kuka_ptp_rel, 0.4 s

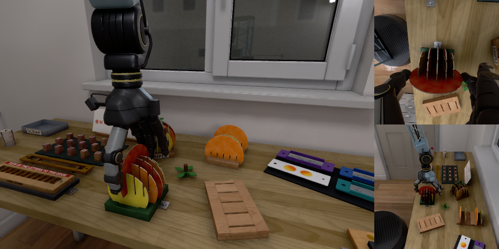R joints 29 40 4 126 -15 16 12, 509 -226 98, -3 -1 -100, 92 -40 -2, 120, tips 0 -74 176, 30 105 172, 0 70 178, -30 95 176. Torso joints 596. Camera 87 -297 344, 93 -10 -34, -11 -99 0

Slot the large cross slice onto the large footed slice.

PTP_REL {A1 -0.27, A2 0.82, A3 -0.31, A4 -0.16, A5 -0.07, A6 -0.68, A7 0.11}
GRIP(105.1)
